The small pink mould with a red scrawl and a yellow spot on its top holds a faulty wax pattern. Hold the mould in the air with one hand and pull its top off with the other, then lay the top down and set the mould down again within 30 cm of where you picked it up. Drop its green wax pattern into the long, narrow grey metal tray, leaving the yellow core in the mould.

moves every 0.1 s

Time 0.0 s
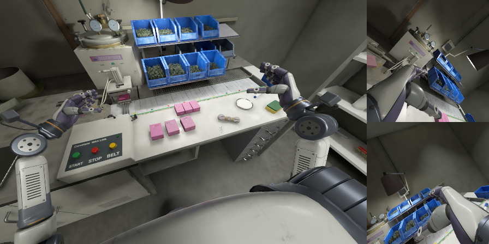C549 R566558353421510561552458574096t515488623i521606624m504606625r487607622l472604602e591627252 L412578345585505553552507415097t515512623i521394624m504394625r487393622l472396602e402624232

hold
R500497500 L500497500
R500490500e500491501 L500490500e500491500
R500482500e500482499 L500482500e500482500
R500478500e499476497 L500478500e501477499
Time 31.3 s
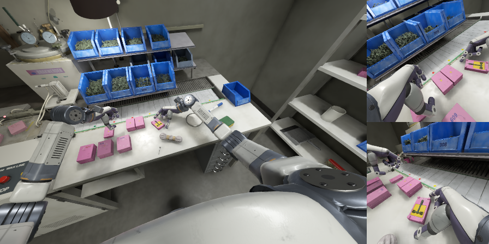C549 R466642372450567446428502570069t516490624i516605624m506544569r490541560l478540555e554611315 L413624357528596505501505400030t516484608i516423608m506456574r490460566l478461559e389606253

R502496502t499502500m500499505r500499505 L540497508503519506500t500497498
R505491504t500502500l501499504 L540497508502519506500t500498500i500502500
R510483507500501500500m500500502r500501503 L540497508502519506500t500493499i500505499m500500497r500499498l500500498
R516475507501502500500 L540497508502519507500t500498500i500502500m500500499r500499500l501500500
R524469502502503499500i500501500r500500501 L540497508503518507500t501495499i501505499m500500498r500500498l501500498
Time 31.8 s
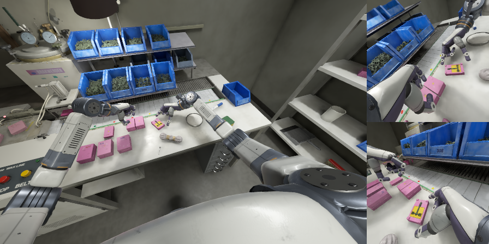C549 R469636375449567447429502570063t516493624i515600626m506544574r490540566l479539560e557610316 L432623361519598501470507405021t516478606i517428607m506456572r490459565l479461558e395604263

R530466494504505498500 L540497508503519506500t500503500i500498501m500500502r500500501l500500501
R536466485506507497500 L540498507502518506500l500500501
R538466479508508497500 L538501507502518506500r500500502
R540465476508508496500 L537508506502517506500
R540465475508508496500 L535515506502516505500
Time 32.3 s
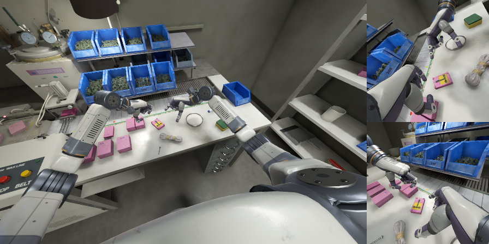C549 R486620369447575460437497578064t516493624i515601625m506544574r490540566l479539560e578610310 L450624365509600501442505419025t516480606i517426608m506456574r490460566l479461559e403601273

R538466476508508496500 L532520506502515505500
R535469478507508497500 L528521506502514504500
R527476484505506498500 L522517504501510503500
R518485489503503498500 L514511503501507502500
R508493495501501499500 L507505501
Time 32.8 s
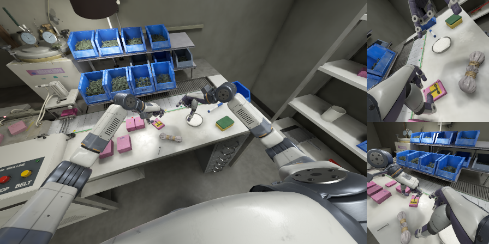C549 R501607360447581475447492584064t516493624i515601625m506544574r490540566l479539560e596606303 L462632367503600502427503432025t516480606i517426608m506456574r490460566l479461559e411602279

R502497498
L500500500
hold
hold
L501504500500499500500
L502509499500497500500
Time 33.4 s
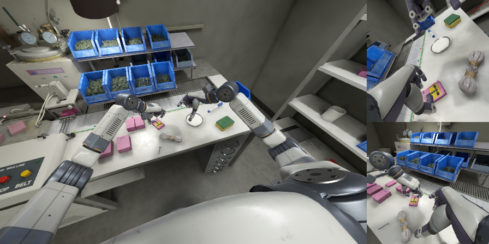C549 R501607360447581475447492584064t516493624i515601625m506544574r490540566l479539560e597606303 L463633367502600502427503432025t516480606i517426608m506456574r490460566l479461559e411602279

L503515498500495500500
L504518497500495500500
L503517498
L502514499
L500508500
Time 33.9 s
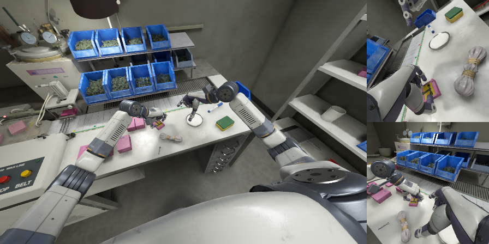C549 R501607360447581475447492584064t516493624i515601625m506544574r490540566l479539560e597606303 L464640367502600502430503429025t516480606i517426608m506456574r490460566l479461559e413605276

L500504500
hold
L500500500
hold
L500500500
L500502500
L500503500499499501500
L500505500
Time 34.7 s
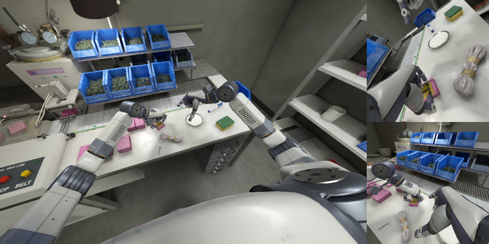C549 R501607360447581475447492584064t516493624i515601625m506544574r490540566l479539560e597606303 L464641366502600502430503428025t516480606i517426608m506456574r490460566l479461559e413606276

L501504500
hold
L500500500
hold
hold
Lt501501501
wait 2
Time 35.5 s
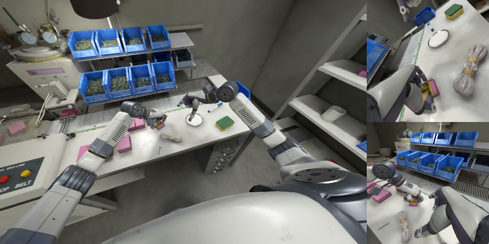C549 R501607360447581475447492584064t516493624i515601625m506544574r490540566l479539560e597606303 L464642367501600501431502428025t516481606i517426608m506456574r490460566l479461559e413606276

Lt501496500i500505500
hold
Li500501500
Lt500499500i500498500
L500502500t499501500i500503499m500500499r500500499
Lt499500500i501505499m500500497r500500497l500500497
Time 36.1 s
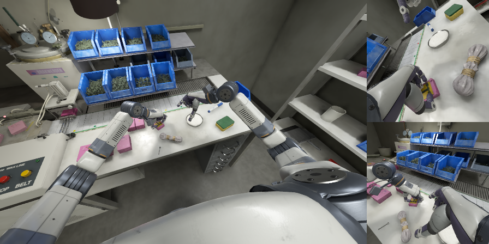C549 R501607360447581475447492584064t516493624i515601625m506544574r490540566l479539560e597606303 L464642367501600501431502428021t517478606i517428608m506456574r490460566l479461559e413606276

L500503500l501500497
Lt500498499m500500497r500500497
Lm500500497r500500497l501499498
Lt500498500m500500497
Lm500500497r500499497l500499498
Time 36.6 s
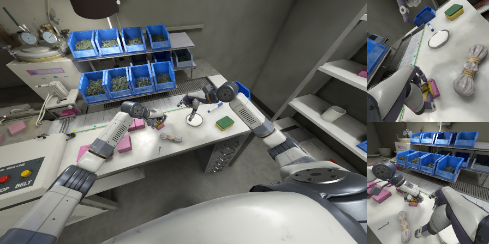C549 R501607360447581475447492584064t516493624i515601625m506544574r490540566l479539560e597606303 L464642367501600502431502428021t517478606i517429608m506456569r490460561l479460555e413606276

hold
hold
L500502500500501500500
L500499500
L500494500500501499500
L500486500t500498499i500504499m500500499r500499499l500500499
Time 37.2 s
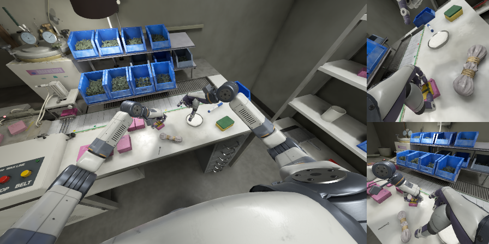C549 R501607360447581475447492584064t516493624i515601625m506544574r490540566l479539560e597606303 L464641366502600501430502429018t517477606i518432607m506456567r490459559l479460554e413606276

L499475500t500498500i500503500
L497469499501499500500t500498500
L497477499t500500501i500500501m500500503r500501502l500500502
Lt501496500i500504501m500500508r500502507l500501506
Lt501495500
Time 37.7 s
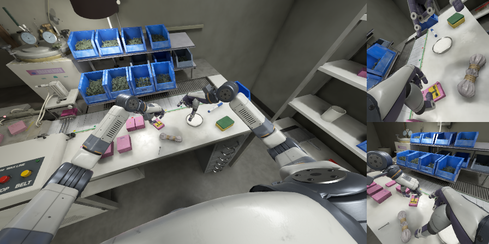C549 R501607360447581475447492584064t516493624i515601625m506544574r490540566l479539560e597606303 L463631366502600503431503428012t517473606i518436608m506457572r490460563l478461557e411603278

Li501505500
L500500500t500497500i501505500
Lt500497500i501505500
Lt500497500i500505500
Lt500497500i500505500
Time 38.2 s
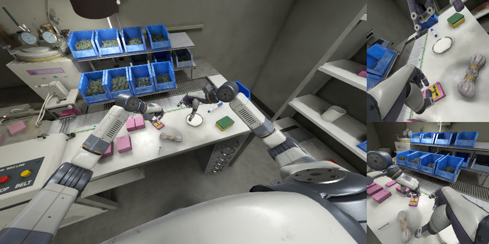C549 R501607360447581475447492584064t516493624i515601625m506544574r490540566l479539560e597606303 L463631366502600502431503428003t517467606i519444608m506456574r490460566l478461559e411603277

Lt500497500i500505500
Lt500496500i501505500
Lt500496500
L500502500t500510500i498484499
L501506500t499517500i497477499
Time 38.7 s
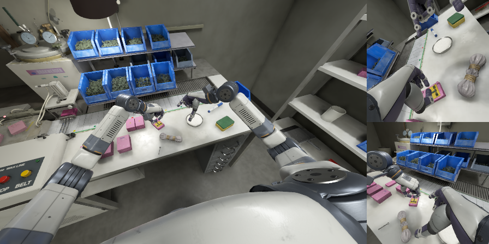C549 R501607360447581475447492584064t516493624i515601625m506544574r490540566l479539560e597606303 L463632366502600502431503428007t517469607i518439608m506456574r490460566l478461559e411603277

L502510500t499515501
L502514500t499508501
L502515500500501500500t500503499
L501515500t500501499
L501513500
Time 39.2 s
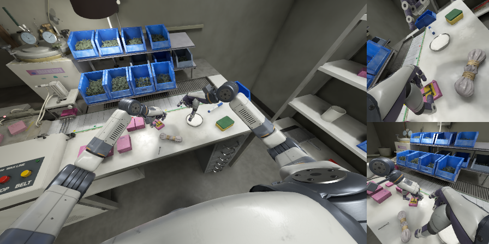C549 R501607360447581475447492584064t516493624i515601625m506544574r490540566l479539560e597606303 L464638366502600502430503429025t517481606i516426607m506456574r490460566l478461559e412605276

L500511500
L501507500
L500503500
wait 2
L500501500
L500502500
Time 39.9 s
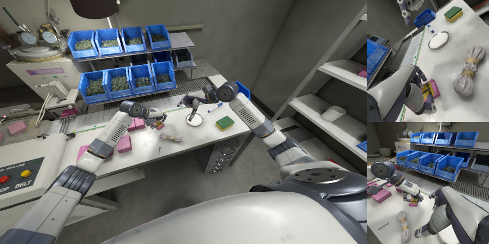C549 R501607360447581475447492584064t516493624i515601625m506544574r490540566l479539560e597606303 L464641366502600502430503429025t516481606i516426607m506456574r490460566l478461559e413606276

L500503500499500501500
L500503500
L500503500
L500503500
hold
L500500500
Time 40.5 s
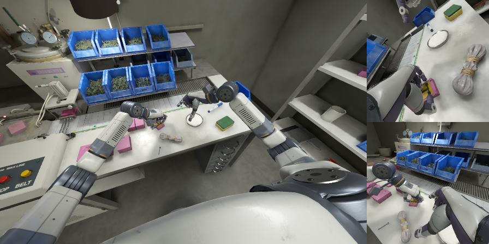C549 R501607360447581475447492584064t516493624i515601625m506544574r490540566l479539560e597606303 L464642366501600501430502429025t516481606i516426607m506456574r490460566l478461559e413606276

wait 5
Lt501496500i501505500
L500499500
Li500505500
Lt500498500i500505500
Lt500497500i500505500
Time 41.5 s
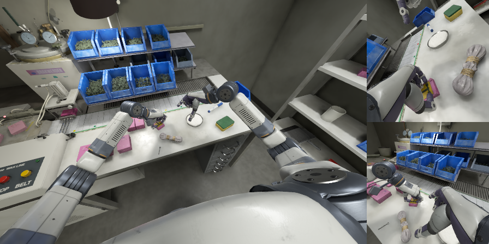C549 R501607360447581475447492584064t516493624i515601625m506544574r490540566l479539560e597606303 L464642366501600501430502429018t517477606i517432607m506456574r490460566l478461559e413606276

Lt499500500i500500501
Lt500499499i501502499m500500499
Lt500497499i501503498m500500497r500500497l501500497
hold
Lt500496499i500505499m500500497r500500497
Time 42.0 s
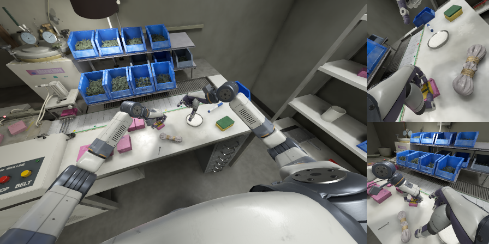C549 R501607360447581475447492584064t516493624i515601625m506544574r490540566l479539560e597606303 L464642366501600501430502429018t517476607i518432608m506456572r490460563l479461557e413606276

Lm500500497r500500497l500500498
Lm500500497l500500498
Li501505498m500500497r500500497l500499498
hold
Lm500500497r500499498l500499498
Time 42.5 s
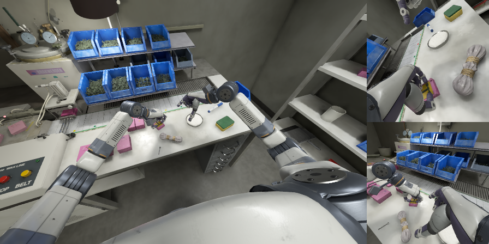C549 R501607360447581475447492584064t516493624i515601625m506544574r490540566l479539560e597606303 L464641366501600501430502429017t517476607i517432608m506456567r490460559l479460554e413606276

hold
hold
L500499500r499499499
L500497500
L500491500500499499500
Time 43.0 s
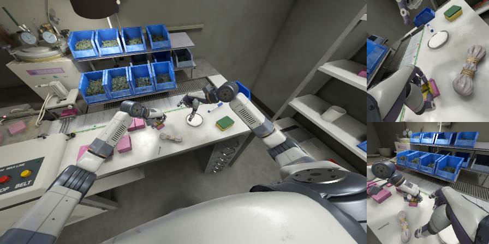C549 R501607360447581475447492584064t516493624i515601625m506544574r490540566l479539560e597606303 L464641366501600501430502429017t517476607i517432608m506456565r490459558l478459553e413606276

L500484500501499499500
L499475500
L497469500501499499500
L488467497501496497500
L477470494503492495500
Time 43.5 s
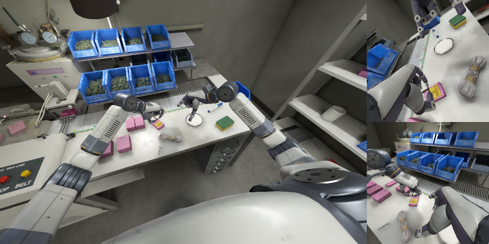C549 R501607359447581475447492584064t516493624i515601625m506544574r490540566l479539560e596606303 L461628366504600503433505426017t517476607i517432608m506456565r490459558l478459553e410603277

L465474491505488493500
L458477490506485491500
L455479489506483490500
L455478488506483490500
L455478488506483490500
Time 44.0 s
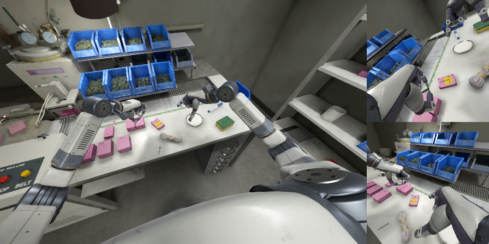C549 R501607360447581475447492584064t516493624i515601625m506544574r490540566l479539560e597606303 L442617361516597516456522413017t517476607i517432608m506456565r490459558l478459553e398606264

L457479488506484491500
L465484491505488492500
L475489494504491495500
L487494497502495497500
hold
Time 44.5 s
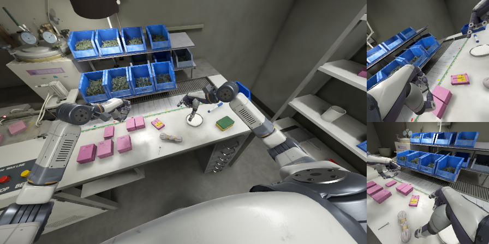C549 R501607360447581475447492584064t516493624i515601625m506544574r490540566l479539560e597606303 L430611358522594526473531409017t517476607i517432608m506456565r490459558l478459553e391608253

hold
hold
B500501500
B500505500
B500510500
B500516500
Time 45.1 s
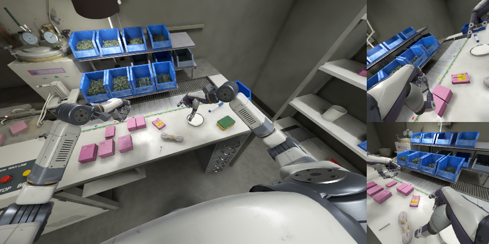C549 R501607359447581475447492584064t516493624i515601625m506544574r490540566l479539560e597606303 L429610358522594526473531409017t517476607i517432608m506456565r490459558l478459553e392608253

B500522500
B500527500
B500532500
B500537500
B500542500
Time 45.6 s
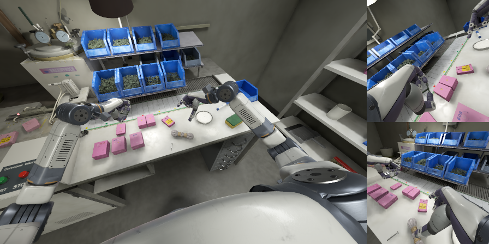C549 R501607359447581475447492584064t516493624i515601625m506544574r490540566l479539560e598606303 L429610358522594526473531409017t517476607i517432608m506456565r490459558l478459553e393608253

B500547500
B500551500
B500555500
B500559500
B499562500
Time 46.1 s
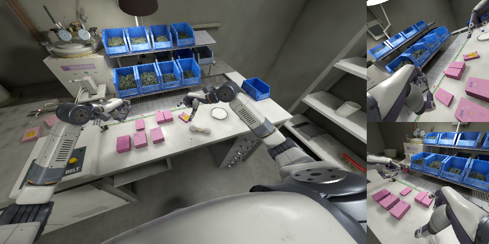C549 R501607360447581475447492584064t516493624i515601625m506544574r490540566l479539560e597606303 L430611358522594526473531409017t517476607i517432608m506456565r490459558l478459553e391608253

B499566500
L499500499 B500569500
B500570500
B500572499
B500574499
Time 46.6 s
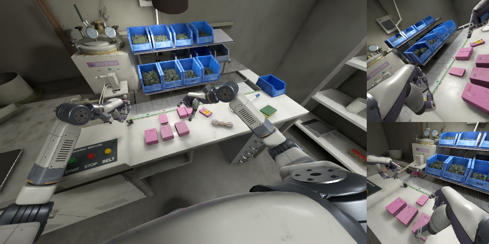C549 R501607359447581475447492584064t516493624i515601625m506544574r490540566l479539560e600606304 L429611358522594526473531409017t517476607i517432608m506456565r490459558l478459553e395608254

B500577500
B499577500
B499577500
B500579500
B500578500
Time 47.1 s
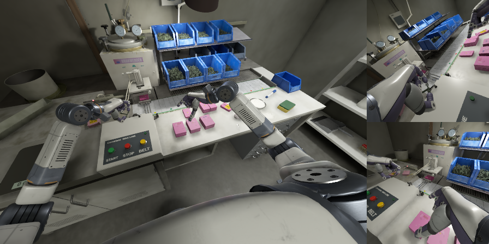C549 R501607360447581475447492584064t516493624i515601625m506544574r490540566l479539560e600606304 L429610358522594526473531409017t517476607i517432608m506456565r490459558l478459553e395608254

B500578500
B500576500
B499575500
B499572500
B500571500
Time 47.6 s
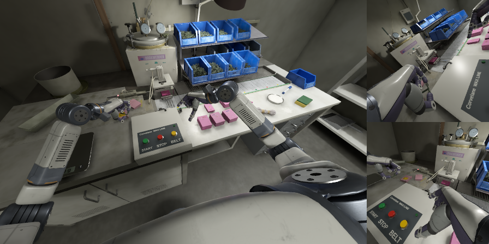C549 R501607360447581475447492584064t516493624i515601625m506544574r490540566l479539560e597606303 L430611358522594526473531409017t517476607i517432608m506456565r490459558l478459553e391608253

B500568500
B500565500
B500562500
B499558500
B499554500
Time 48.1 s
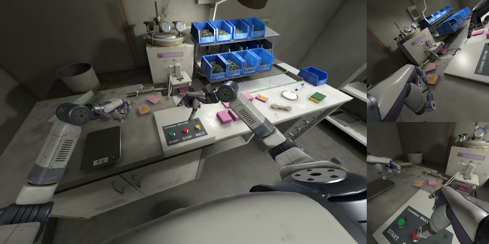C549 R501607360447581475447492584064t516493624i515601625m506544574r490540566l479539560e600606304 L430611358523594526473531409017t517476607i517432608m506456565r490459558l478459553e394608254

B500550500
B500545500
B500541499
B500536500
B500531500
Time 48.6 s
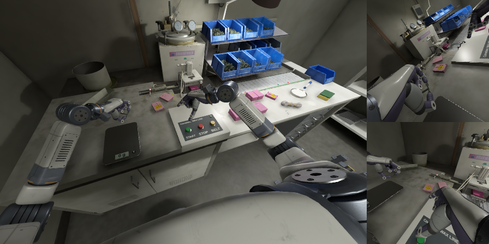C549 R501607360447581475447492584064t516493624i515601625m506544574r490540566l479539560e597606303 L430611358523594526473531409017t517476607i517432608m506456565r490459558l478459553e392608253

B500526500
B500521500
B500515500
B500509500
hold
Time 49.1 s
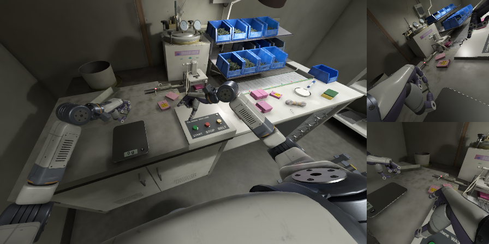C549 R501607360448581475447492584064t516493624i515601625m506544574r490540566l479539560e597606303 L430611358523594526473531409017t517476607i517432608m506456565r490459558l478459553e392608253

hold
hold
L493500503500498500500
L484500506501495500500
L470500512501490500500
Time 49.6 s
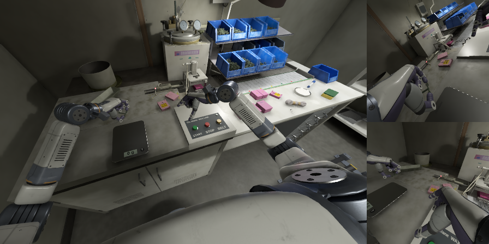C549 R501607360447581475447492584064t516493624i515601625m506544574r490540566l479539560e597606303 L426611359521594527477532408017t517476607i517432608m506456565r490459558l478459553e391608253

L460501517501486501500
L452500521501483501500
L449500523502481501500
L448500523502481501500
L447500523502481501500
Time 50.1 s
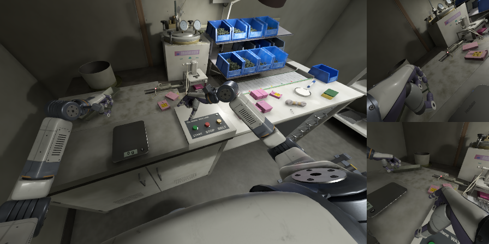C549 R501607360447581475447492584064t516493624i515601625m506544574r490540566l479539560e597606303 L403611370512593534503534406017t517476607i517432608m506456565r490459558l478459553e390606255

L447500523502481501500
L447500523502481501500
L448500523502481501500
L449501524502482501500t501497499m500499499r500499499
L452505524502484501500
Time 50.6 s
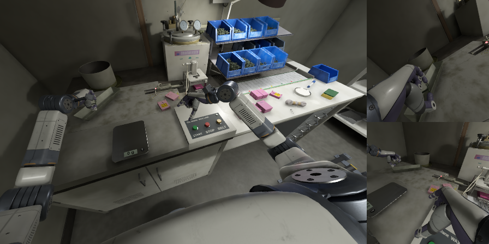C549 R501607360447581475447492584064t516493624i515601625m506544574r490540566l479539560e597606303 L377611381500592538530536412018t518476607i517432608m506455564r490458557l478459552e392602262

L457510525502488501500
L464518525501492501500
L471523525
L480525520
L487523514
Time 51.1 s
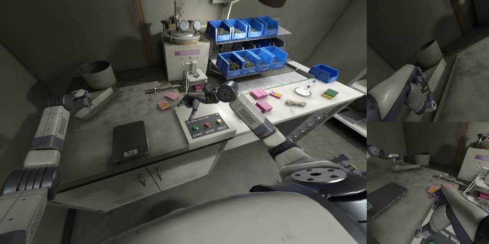C549 R501607359447581475447492584064t516493624i515601625m506544574r490540566l479539560e597606303 L362620391497592539538537415018t518476607i517432608m506455564r490458557l478459552e395594273

L493518507
L498513503
hold
hold
hold
Li501504499
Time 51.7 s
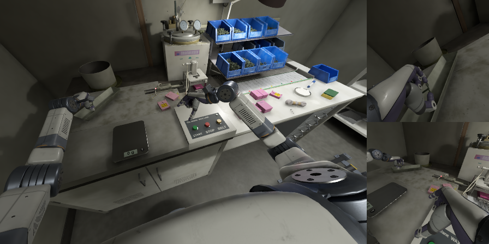C549 R501607360447581475447492584064t516493624i515601625m506544574r490540566l479539560e597606303 L361624393496592539538537415018t518476607i517432608m506455564r490458557l478459552e397593275

L500499500t500499500i500501500
L500497500t500501500i500499500
L500494499t499504500i499497500
L501483496t499506500i499494500
L503473493t498512506i498485508m500501504r500501504l500501502
